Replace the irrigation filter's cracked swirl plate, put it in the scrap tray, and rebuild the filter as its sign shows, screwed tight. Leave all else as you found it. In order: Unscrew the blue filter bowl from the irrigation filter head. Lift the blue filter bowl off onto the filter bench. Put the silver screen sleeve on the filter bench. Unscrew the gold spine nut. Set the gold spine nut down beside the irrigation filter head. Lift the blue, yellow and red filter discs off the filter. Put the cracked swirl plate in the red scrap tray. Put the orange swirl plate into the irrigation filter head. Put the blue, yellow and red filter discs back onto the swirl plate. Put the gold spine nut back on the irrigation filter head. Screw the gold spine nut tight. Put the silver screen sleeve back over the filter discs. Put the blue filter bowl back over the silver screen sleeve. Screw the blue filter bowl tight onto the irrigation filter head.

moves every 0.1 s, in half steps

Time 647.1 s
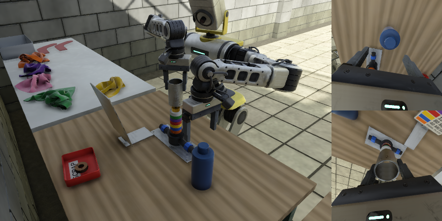C530 R508597456500600500403500526057e487551526 L527612402500600501420500440096e592573426

R499504488 L514526463500472500500
R498502498500502500500 L506520482
L503512494
R500500500500500500500 L500502500498500500500
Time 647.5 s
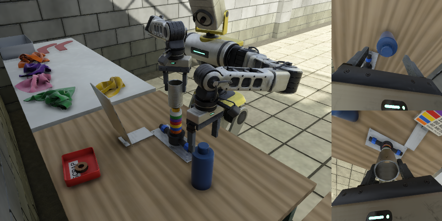C530 R508597456500600500404500527057e489552525 L528615399500600501425500434096e593575426

hold
hold
R500504500 L500524498
R502512502 L500546498
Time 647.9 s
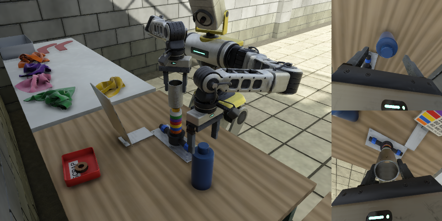C530 R508598456500600500404500526057e489552525 L528619399500600500425500434096e593575426

R500528500 L500558498
R500540500 L500558500
R500550500e488512499 L500548500
R500558500 L500532500
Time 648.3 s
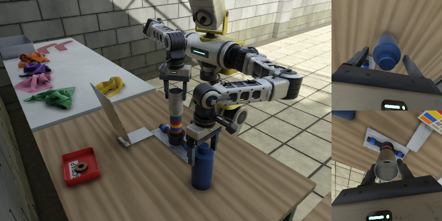C530 R508607456500600500404500527057e486555524 L528630398500600500425500434096e594579426

R500570500 L500514500
R500580500 L500504500
R500572500
R500558502
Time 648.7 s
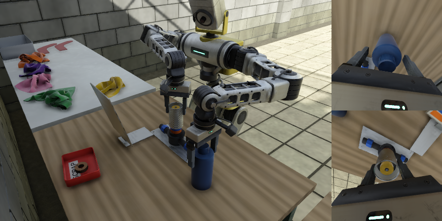C530 R508622456500600500404500526057e483561523 L528631398500600500425500434096e595580426

R500540502
R500528500
R500514500
hold
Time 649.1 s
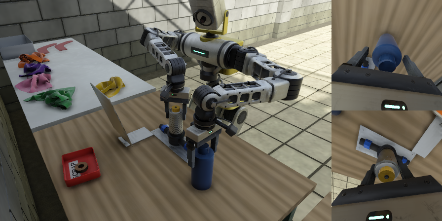C530 R508628456500600500404500526057e482564523 L528631398500600500425500434096e595580426

hold
R500502500500500500525 L500500500500500500460
L500500500500500500460
L500500500500500500460
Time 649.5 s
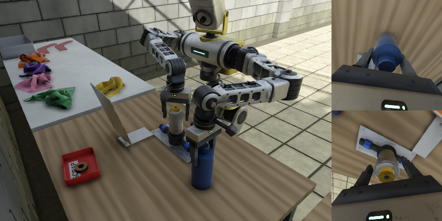C530 R508628456500600500404500527082e482564523 L528631398500600500425500434071e595580426

L500500500500500500490
R500486500 L500486500500500500490
R500462500 L500462502500498500490
R500450502 L495436512500488500500
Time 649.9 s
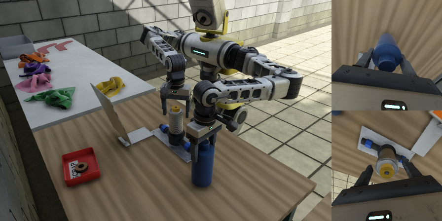C530 R508623456500600500404500526082e482563523 L528625399500600500426500432071e595579426

R497454508 L491416527500470500500e494466503
R493464525e486468521 L486412537500454500500
R487472553 L484420541500444500500
R478478576 L484430543500438500500
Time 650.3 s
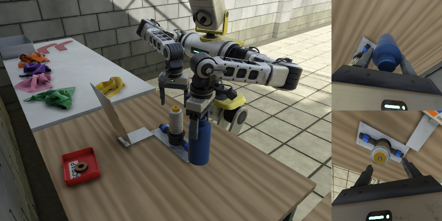C530 R506616464500600500404500526082e478556528 L525608407500600500455500411071e592572426

R477486592 L483436547502436500500
R474490602 L483438551502436500500
R474494604 L481440554500438500500e481462508
R474496604e450476583 L478446558500438500500e483454512
